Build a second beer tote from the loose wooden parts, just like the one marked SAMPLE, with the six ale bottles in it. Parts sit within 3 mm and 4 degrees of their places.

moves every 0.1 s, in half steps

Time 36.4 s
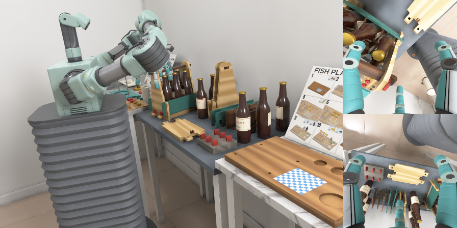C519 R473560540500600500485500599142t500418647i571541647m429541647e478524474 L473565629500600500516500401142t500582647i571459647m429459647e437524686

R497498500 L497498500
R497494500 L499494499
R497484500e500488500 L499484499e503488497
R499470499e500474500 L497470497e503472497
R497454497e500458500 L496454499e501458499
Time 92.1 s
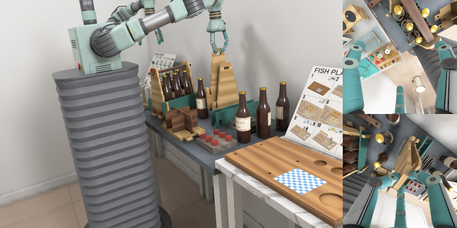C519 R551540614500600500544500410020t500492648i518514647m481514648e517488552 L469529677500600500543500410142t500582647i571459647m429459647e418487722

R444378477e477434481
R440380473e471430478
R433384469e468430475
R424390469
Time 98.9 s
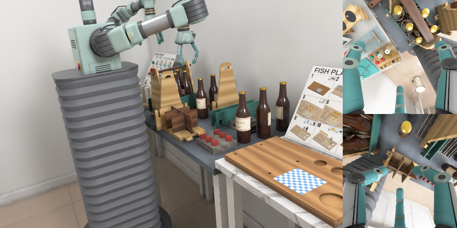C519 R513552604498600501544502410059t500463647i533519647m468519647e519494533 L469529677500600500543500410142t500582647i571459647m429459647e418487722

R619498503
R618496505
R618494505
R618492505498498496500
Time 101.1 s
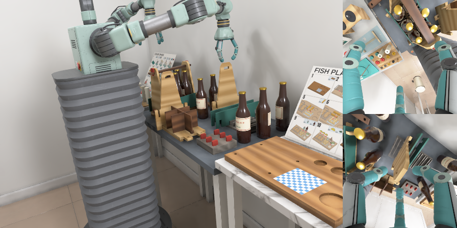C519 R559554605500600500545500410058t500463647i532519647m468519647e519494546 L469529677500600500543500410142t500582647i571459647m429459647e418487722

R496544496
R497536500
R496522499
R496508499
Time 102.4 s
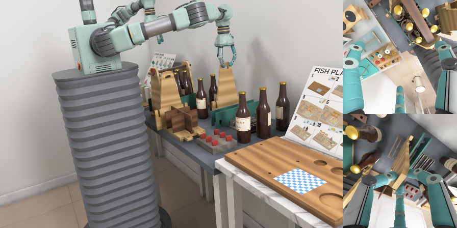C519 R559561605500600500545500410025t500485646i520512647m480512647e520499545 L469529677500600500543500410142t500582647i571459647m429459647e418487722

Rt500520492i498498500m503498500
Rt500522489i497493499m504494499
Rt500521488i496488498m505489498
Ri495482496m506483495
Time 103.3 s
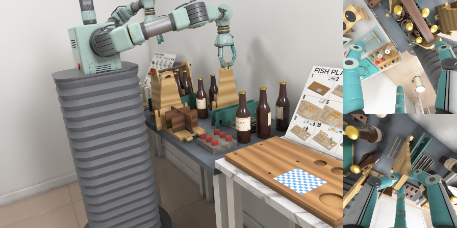C519 R559561605500600500545500410020t500492647i519514648m481514647e520499545 L469529677500600500543500410142t500582647i571459647m429459647e418487722

R496448499
R487424499
R474412495
R454406481
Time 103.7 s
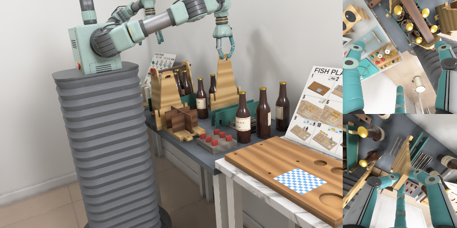C519 R558550605500600500545500411020t500492647i519513648m482513647e519492545 L469529677500600500543500410142t500582647i571459647m429459647e418487722

R440408464
R436420439
R443434415
R448450398499502501500
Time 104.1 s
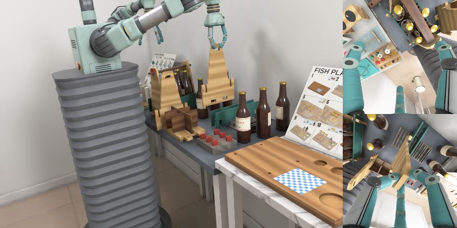C519 R546535594501600501545500410020t500492647i519513648m482513647e515483532 L469529677500600500543500410142t500582647i571459647m429459647e418487722

R450464391
R447474391
R443480392
R440486392
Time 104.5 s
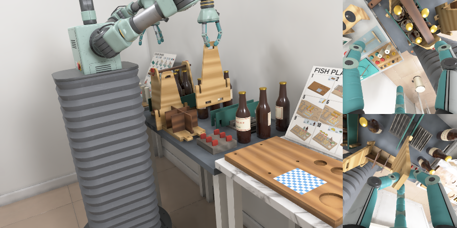C519 R537530574501600500544500410020t500492647i519513648m482513647e509481512 L469529677500600500543500410142t500582647i571459647m429459647e418487722

R438492394
R437502395
R436514400
R432534410
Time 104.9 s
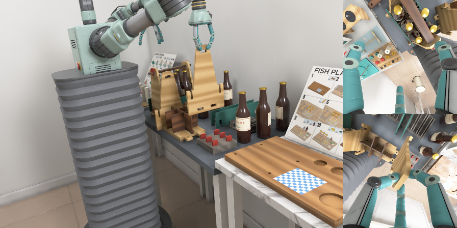C519 R526532555501600500544500410020t500492647i519513648m482513647e500485493 L469529677500600500543500410142t500582647i571459647m429459647e418487722

R432554424
R435574443
R444584460
R460578478
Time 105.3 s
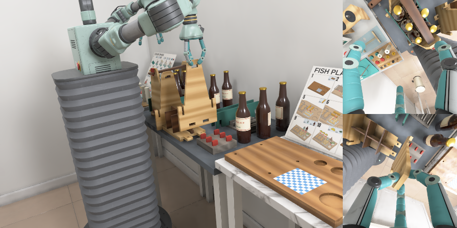C519 R515546545500600500544500410020t500492647i519513648m482513647e493496480 L469529677500600500543500410142t500582647i571459647m429459647e418487722

R479564491500502500500
R490536499
R496514502
hold
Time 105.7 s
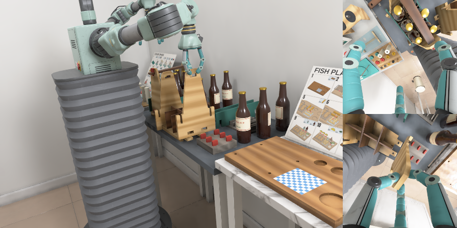C519 R513553544500600500543500410020t500492647i519513648m482513647e492501477 L469529677500600500543500410142t500582647i571459647m429459647e418487722

hold
hold
hold
hold
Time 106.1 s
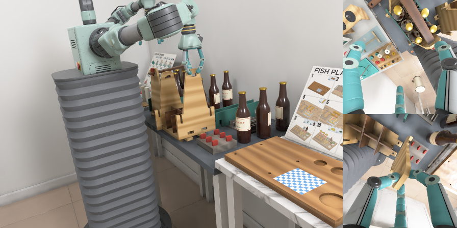C519 R513553544500600500543500410020t500492647i519513648m482513647e492501477 L469529677500600500543500410142t500582647i571459647m429459647e418487722

R496494502
hold
hold
R497504500501500499500
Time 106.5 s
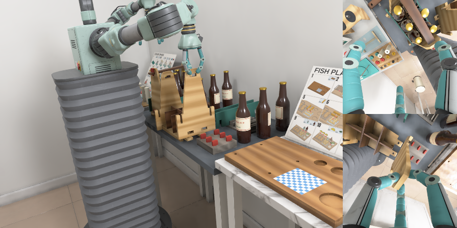C519 R513553544500600500543500410020t500492647i519513648m482513647e492501477 L469529677500600500543500410142t500582647i571459647m429459647e418487722

R499516499
R499532499501500499500
R497540500
R496538502
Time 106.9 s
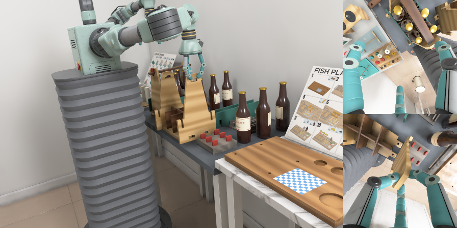C519 R513560544501600501543501410020t500492647i519513648m482513647e491504477 L469529677500600500543500410142t500582647i571459647m429459647e418487722

R494528503
R493514507
R492504509503500500500
R492498511
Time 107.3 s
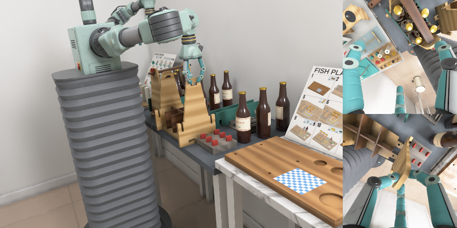C519 R513563545501600502543501410020t500492647i519513648m482513647e492505477 L469529677500600500543500410142t500582647i571459647m429459647e418487722

R490494513
R489494514501500501500
R490494516
R490494516
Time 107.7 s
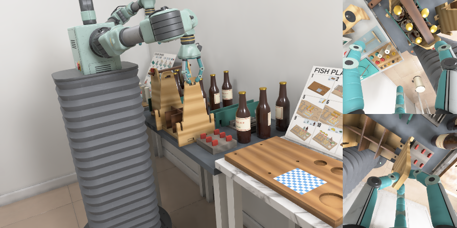C519 R512563547500600503543502410020t500491647i519513648m482513647e493505478 L469529677500600500543500410142t500582647i571459647m429459647e418487722

R489494517
R488496519
R488496519503500500500
R489496517
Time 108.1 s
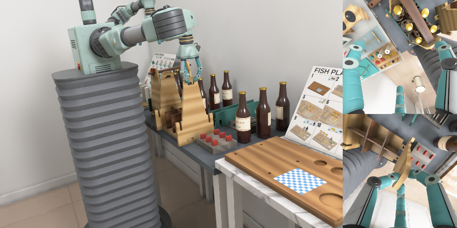C519 R510563551500600503543503410020t500491647i519513648m482513647e495504480 L469529677500600500543500410142t500582647i571459647m429459647e418487722

R489494514
R490494513501500501500
R492494511504500501500
R495494509
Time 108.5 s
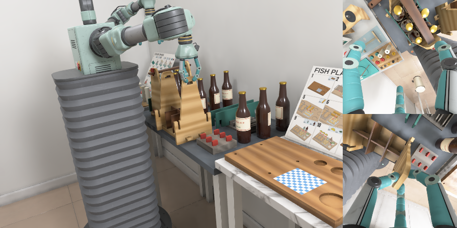C519 R509563553499600505543505410020t500491647i519513648m482513647e496504481 L469529677500600500543500410142t500582647i571459647m429459647e418487722

R494494506
hold
R496496502
hold
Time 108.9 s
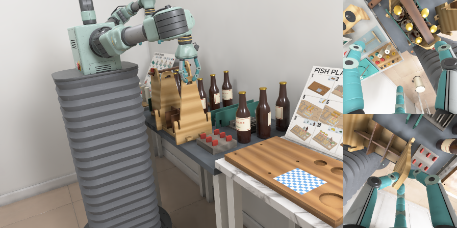C519 R509563553499600505543505410020t500491647i519513648m482513647e496504481 L469529677500600500543500410142t500582647i571459647m429459647e418487722

R496498502499500499500
hold
hold
hold
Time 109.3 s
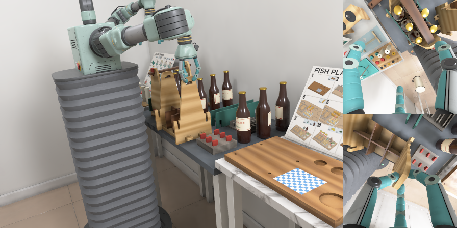C519 R509563554500600505543504410020t500491647i519513648m482513647e496504482 L469529677500600500543500410142t500582647i571459647m429459647e418487722

L504508470t500492500i493504500m507504500
L510520440t500488500i489506500m511506500
L516530411t500489500i490506500m510506500
L522536396t500491500i491505500m509505500
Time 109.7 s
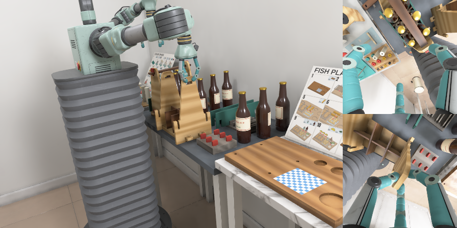C519 R509563554500600505543504410020t500491647i519513648m482513647e496504482 L471533666500600500543500410123t500570647i560465647m440465647e425489719

L523538386t500494500i490506500m510506500
L523540386t500495500i490506500m510506500
L522538388t500495500i491505500m509505500
L520538389t500493500i490506500m510506500
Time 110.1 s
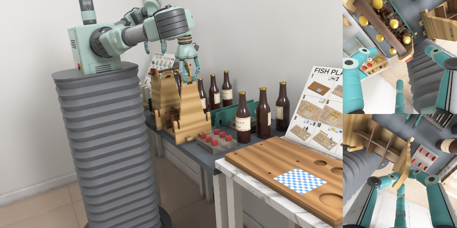C519 R509563553500600505543504410019t500491647i519513648m482513647e496504482 L476539647499600500543500410104t500564647i550471647m450471647e443493708

L520538389t500492500i490506500m510506500e589534419
L522540388t500492500i490506500m510506500e584536412
L522538388t500492500i490506500m510506500e577534408
L523538389t500492500i491505500m509505500e569530405
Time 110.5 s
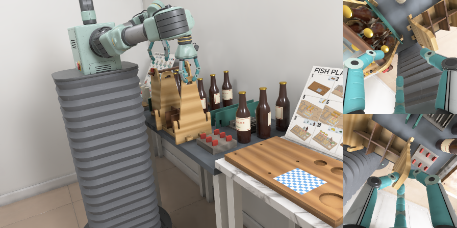C519 R509563553500600505543504410019t500491647i519513648m482513647e496504482 L481548624499600500543500410076t500553647i537479647m463479647e458498692

L522536391500498497500t500492500i495503500m505503500e562528401
L522536393t500489500i496502500m504502500
L518530409t500488500
L513520432t500493498i489506497m511506497
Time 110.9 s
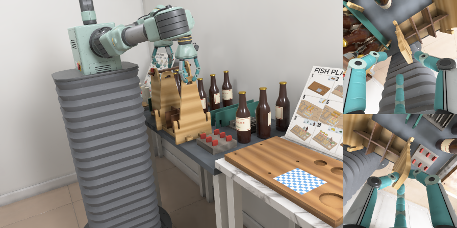C519 R509563553500600505543504410019t500491647i519513648m482513647e496504482 L485554607500600501544501410062t500541647i533481647m467481647e468503675

L506510462t500497500i499500500m501500500
L500504486t500498500
hold
Lt500499500
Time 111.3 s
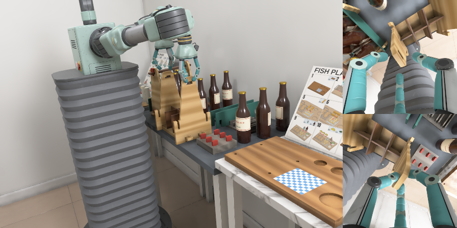C519 R509563554500600505543504410019t500491647i519513648m482513647e497503482 L486555602500600500544500410057t500537647i531482647m469482647e470504670

Li501500500m499500500
hold
hold
L494496500
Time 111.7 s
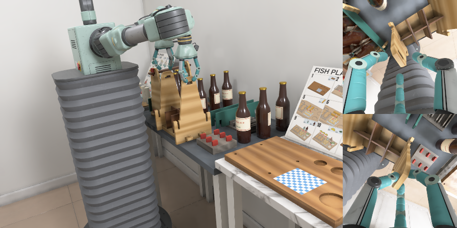C519 R509563553500600505543505410019t500491647i519513648m482513647e496504482 L486555602500600500544500410058t500537647i532482647m468482647e470504670

L493494502
hold
hold
hold
hold
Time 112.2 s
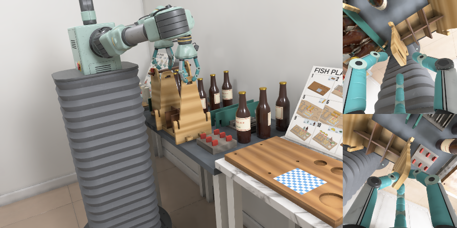C519 R509563553500600505543504410019t500491647i519513648m482513647e497504482 L485555602500600500544500410058t500537647i532482647m468482647e470503670

L496518502
L494538503
L496546502
L497538500
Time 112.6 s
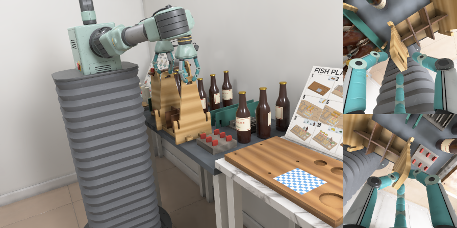C519 R509563553500600505543505410019t500491647i519513648m482513647e497504482 L485561602500600500544500410058t500537647i532482647m468482647e470507671

L497524497
L497510497500502500500
hold
hold
hold
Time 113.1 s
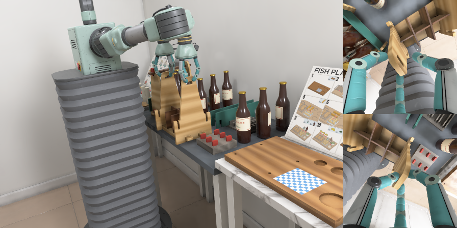C519 R509563553500600505543504410019t500491647i519513648m482513647e497504482 L485564602500600500543500410058t500537647i532482647m468482647e471509670

Lt500485501i489506500m511506500
hold
Lt500483500i489506500m511506500
Lt500481496i493504499m507504499
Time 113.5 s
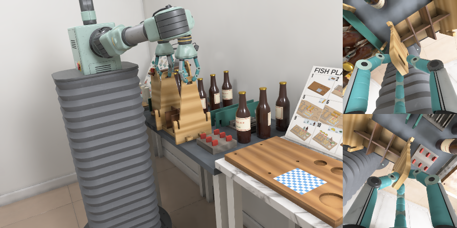C519 R509563553500600505543504410019t500491647i519513648m482513647e497504482 L485564602500600500543500410037t500524648i524486647m477486647e471509670

Lt500480495
Lt500481493i497503499
Lt500480491i496505499m503504499
Lt500479490i495509499m504508499
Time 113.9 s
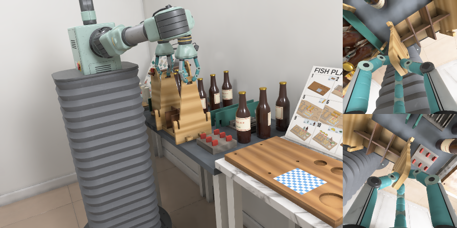C519 R509563553500600505543504410019t500491647i519513648m482513647e497504482 L485564602500600500543500410022t500508645i519485647m481485647e471509670

Lt500479489i494513497m505512498
Lt500479488i493519495m506518496
L496498502i491522493m508521494
Li490522491m509522492
hold
R497496500
R497490500 L497492500496500499500
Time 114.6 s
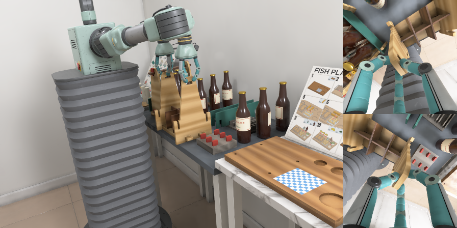C519 R509563553500600505543504410019t500491647i519513648m482513647e497504482 L485563602500600500543500410020t500508647i519486648m481486648e471509670

R500484497501500501500 L500486497493500496500
R508484491 L507486490493500496500
R515488484 L514488483
R518492478 L516492477
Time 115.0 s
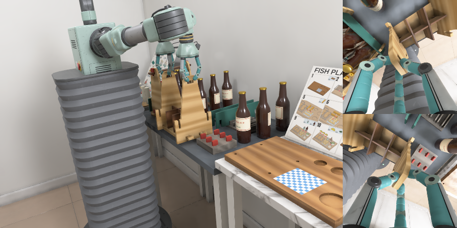C519 R511562552499600505543505410019t500491647i519512648m482513647e495504480 L487562600501600497543496410020t500508647i518486648m481487648e471510670

R516496477 L516494477
R510502484499500499500 L511498483e507506479
R503506494 L504502493500500500500
L499504501
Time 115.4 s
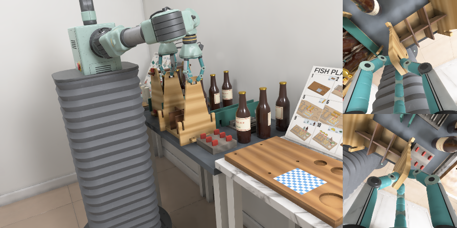C519 R513563548499600505543505410019t500491647i519512648m482513647e494505479 L490563597501600497543497410020t500508647i518486648m481487648e472510667

hold
hold
hold
hold
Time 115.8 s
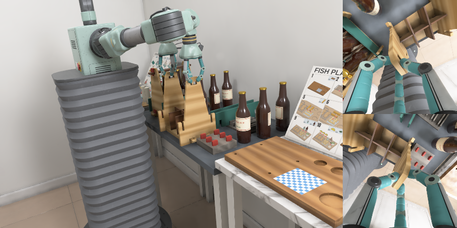C519 R513563549499600505543505410019t500491647i519512648m482513647e494505479 L490563597501600497543496410020t500508647i518486647m481487648e472511667

hold
hold
R496498502t500512494i500499499m500499500 L496500502t500488494i500502500m501502500
Rt500499500i499500500m501500500 Lt500499500i500500501m501500500
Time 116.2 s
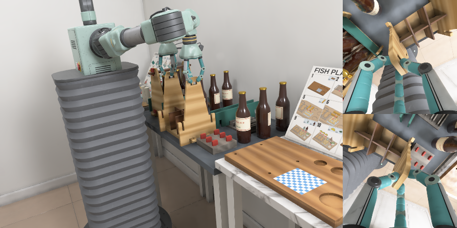C519 R513563549499600505543505410020t500491647i519513648m482513647e494505479 L490563597501600497543497410021t500508647i518486648m481486648e472511667

Rt500498500i501500500m499500500 Lt500502500i501500500m499500500
Rt500496500i502499500m497499500 Lt500504500i502501499m497501499
Rt500497500i504500500m496500500 Lt500504499i504500499m496500499
Rt500489499i507502499m492503499 L497498500t500511499i508498499m493498499
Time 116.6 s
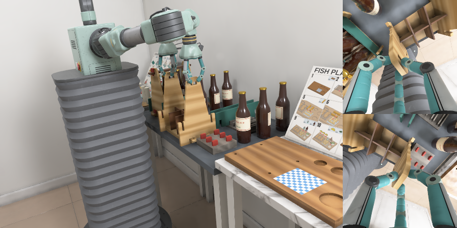C519 R513563549499600505543505410025t500487647i520514648m480514647e494505479 L490564597501600497543497410026t500512647i520485647m479485648e472511667

Rt500485499i508503498m490503499 Lt500523498i514495499m487495499
Rt500489499i505501499m493502500 Lt500526499i518492499m483492499
Ri500499500m498499501 Lt500517500i512495500m489495500
Ri496497500m503497500 Li504498500m496499500
